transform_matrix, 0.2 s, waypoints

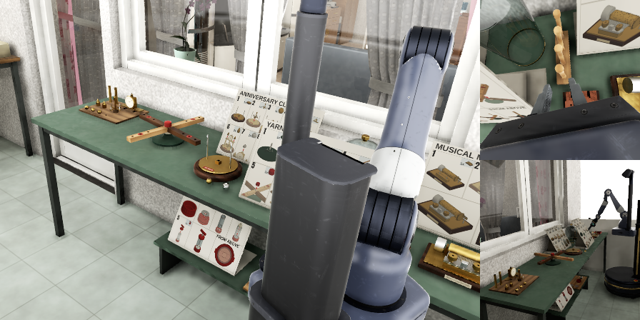R 477 220 876, 51 27 -82, 47 -88 1, 36. Base. Camera -614 -347 1529, 58 69 -44, 78 -62 6
matrix: 0.720 0.469 0.512 0.477 0.386 -0.883 0.266 0.220 0.577 0.006 -0.817 0.876; gripper: 0.036
base: 0.000 0.000 0.000

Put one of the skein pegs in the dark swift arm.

matrix: 0.719 0.469 0.513 0.487 0.384 -0.883 0.268 0.220 0.579 0.004 -0.815 0.866
